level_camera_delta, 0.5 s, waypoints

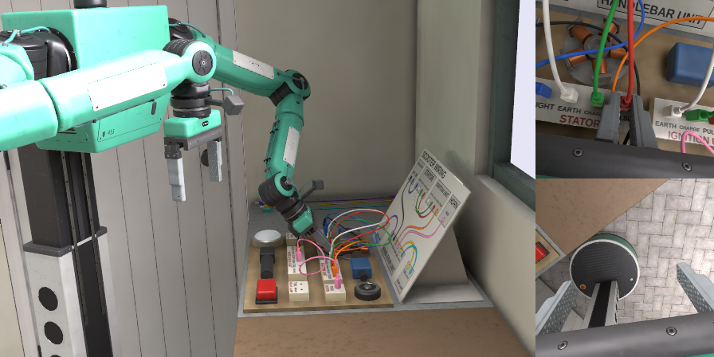R -136 296 1027, 0 100 0, -43 0 -90, 110. L 128 627 1523, 63 78 0, 0 0 -100, 11. Base. Camera 671, -1 27 96, 100 5 0

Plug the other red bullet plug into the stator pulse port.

R500500500 L501499501500500500515 B500500500
